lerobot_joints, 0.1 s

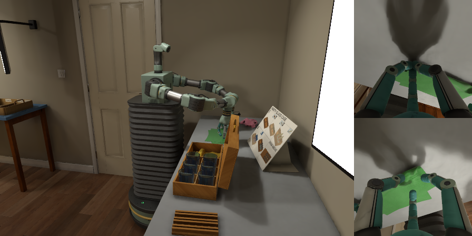R joints 81 29 -92 84 -126 103 -6, 543 -161 52, -6 0 -100, -88 -48 5, 40, tips 0 -28 146, 24 14 147, -24 14 147. L joints 82 15 -98 67 -117 100 -9, 548 82 26, -17 0 -99, 85 -51 -15, 0, tips 0 4 146, 3 -5 147, -10 -7 145. Torso joints 377. Base. Camera 572 -1774 670, -21 93 -29, 98 22 -1
{"right_j1.pos": 81.0, "right_j2.pos": 29.3, "right_j3.pos": -91.6, "right_j4.pos": 83.7, "right_j5.pos": -126.4, "right_j6.pos": 102.5, "right_j7.pos": -6.1, "right_grip.pos": 28, "right_thumb_x.pos": 0.0, "right_thumb_y.pos": -28.0, "right_thumb_z.pos": 146.3, "right_index_x.pos": 24.3, "right_index_y.pos": 14.0, "right_index_z.pos": 146.7, "right_middle_x.pos": -24.3, "right_middle_y.pos": 13.8, "right_middle_z.pos": 146.6, "left_j1.pos": 81.6, "left_j2.pos": 14.8, "left_j3.pos": -98.0, "left_j4.pos": 67.2, "left_j5.pos": -117.0, "left_j6.pos": 100.3, "left_j7.pos": -9.4, "left_grip.pos": 0, "left_thumb_x.pos": 0.0, "left_thumb_y.pos": 4.2, "left_thumb_z.pos": 146.0, "left_index_x.pos": 3.5, "left_index_y.pos": -4.6, "left_index_z.pos": 146.7, "left_middle_x.pos": -10.4, "left_middle_y.pos": -7.0, "left_middle_z.pos": 145.5, "t1.pos": 377.0, "forward.pos": 0.0, "left.pos": 0.0, "turn_left.pos": 0.0}

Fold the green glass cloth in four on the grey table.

{"right_j1.pos": 80.6, "right_j2.pos": 32.6, "right_j3.pos": -89.9, "right_j4.pos": 94.8, "right_j5.pos": -130.7, "right_j6.pos": 103.2, "right_j7.pos": 8.0, "right_grip.pos": 28, "right_thumb_x.pos": 0.0, "right_thumb_y.pos": -28.6, "right_thumb_z.pos": 146.4, "right_index_x.pos": 24.2, "right_index_y.pos": 13.8, "right_index_z.pos": 146.8, "right_middle_x.pos": -24.2, "right_middle_y.pos": 13.8, "right_middle_z.pos": 146.6, "left_j1.pos": 81.6, "left_j2.pos": 14.8, "left_j3.pos": -98.0, "left_j4.pos": 67.2, "left_j5.pos": -117.0, "left_j6.pos": 100.3, "left_j7.pos": -9.5, "left_grip.pos": 27, "left_thumb_x.pos": 0.0, "left_thumb_y.pos": -22.6, "left_thumb_z.pos": 126.5, "left_index_x.pos": -27.6, "left_index_y.pos": 16.0, "left_index_z.pos": 115.3, "left_middle_x.pos": 21.2, "left_middle_y.pos": 12.1, "left_middle_z.pos": 118.6, "t1.pos": 376.9, "forward.pos": -0.1, "left.pos": 0.0, "turn_left.pos": 0.0}
